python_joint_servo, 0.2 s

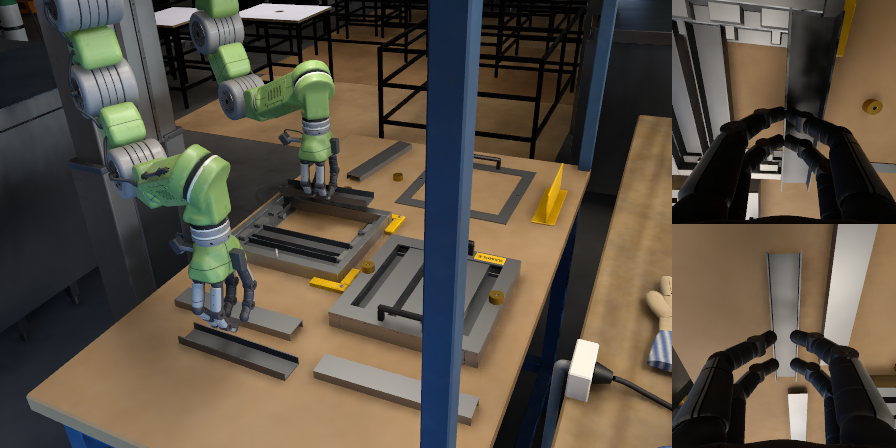R joints 26 -2 30 85 125 142 9, 457 -377 78, 6 -2 -100, -1 100 -2, 14, tips 18 -15 147, 18 15 147, -18 15 146, -18 -14 146. L joints -23 -21 40 96 114 154 52, 375 78 78, -1 2 -100, -8 100 2, 0, tips 18 7 145, 18 -5 146, -18 -5 145, -18 6 145. Torso joints 806. Base. Camera 1030 -998 709, -44 75 -49, 88 47 -5
right.servo_j([0.449, -0.033, 0.523, 1.486, 2.189, 2.472, 0.154])
right.gripper.move(0.014)
right.move_thumb(0.018, -0.015, 0.147)
right.move_index(0.018, 0.015, 0.147)
right.move_middle(-0.018, 0.015, 0.146)
right.move_ring(-0.018, -0.014, 0.146)
left.servo_j([-0.394, -0.374, 0.692, 1.679, 1.995, 2.683, 0.905])
left.gripper.move(0.000)
left.move_thumb(0.018, 0.007, 0.145)
left.move_index(0.018, -0.005, 0.146)
left.move_middle(-0.018, -0.005, 0.145)
left.move_ring(-0.018, 0.006, 0.145)
torso.move(0.806)
base.move(0.000, 0.000, 0.000)

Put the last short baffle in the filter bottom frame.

right.servo_j([0.480, 0.040, 0.511, 1.381, 2.172, 2.491, 0.109])
right.gripper.move(0.013)
right.move_thumb(0.018, -0.014, 0.147)
right.move_index(0.018, 0.016, 0.146)
right.move_middle(-0.018, 0.014, 0.146)
right.move_ring(-0.018, -0.015, 0.146)
left.servo_j([-0.415, -0.325, 0.617, 1.687, 2.061, 2.613, 0.945])
left.move_thumb(0.018, -0.018, 0.130)
left.move_index(0.018, 0.031, 0.120)
left.move_middle(-0.018, 0.028, 0.121)
left.move_ring(-0.018, -0.028, 0.121)
